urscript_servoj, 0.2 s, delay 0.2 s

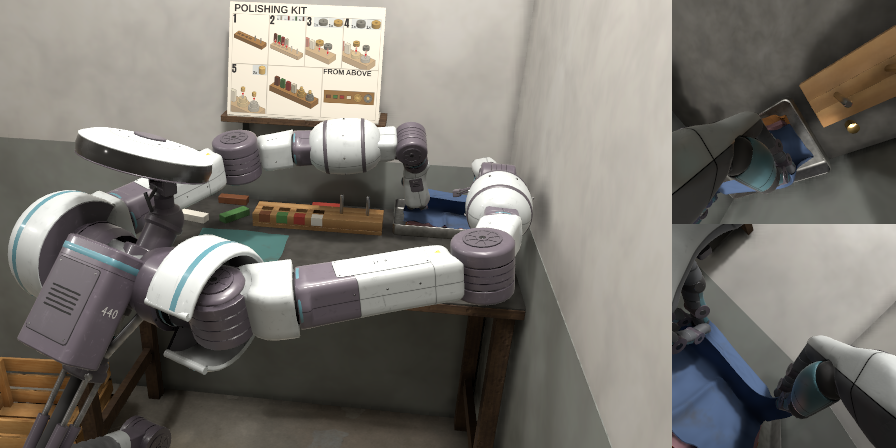R joints -35 125 78 75 99 -19 -14, 1058 -378 912, 57 7 -82, 71 45 54, 0, tips 20 50 154, 30 61 154, 6 61 155. L joints 142 -6 -89 56 70 -80 -87, 984 -202 895, 86 30 -40, 27 40 88, 0, tips 18 -53 152, 33 -61 155, 6 -62 154. Torso joints 167. Base. Camera -586 -866 1582, 78 46 -43, 52 -85 3
servoj([-0.6111, 2.1897, 1.3560, 1.3114, 1.7193, -0.3373, -0.2387]) # right
rq_move(255) # right
set_thumb([0.020, 0.050, 0.154]) # right
set_index([0.030, 0.061, 0.154]) # right
set_middle([0.006, 0.061, 0.155]) # right
servoj([2.4706, -0.0967, -1.5532, 0.9768, 1.2133, -1.4000, -1.5127]) # left
rq_move(255) # left
set_thumb([0.018, -0.053, 0.152]) # left
set_index([0.033, -0.061, 0.155]) # left
set_middle([0.006, -0.062, 0.154]) # left
set_torso([0.167])
set_base([0.000, 0.000, 0.0000])

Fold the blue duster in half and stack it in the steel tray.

servoj([-0.6097, 2.1864, 1.3550, 1.3153, 1.7188, -0.3377, -0.2377]) # right
set_thumb([0.024, 0.073, 0.145]) # right
set_index([0.029, 0.046, 0.148]) # right
set_middle([0.007, 0.054, 0.151]) # right
servoj([2.4695, -0.0933, -1.5506, 0.9839, 1.2124, -1.3994, -1.5085]) # left
set_thumb([0.024, -0.073, 0.145]) # left
set_index([0.029, -0.046, 0.148]) # left
set_middle([0.007, -0.057, 0.151]) # left
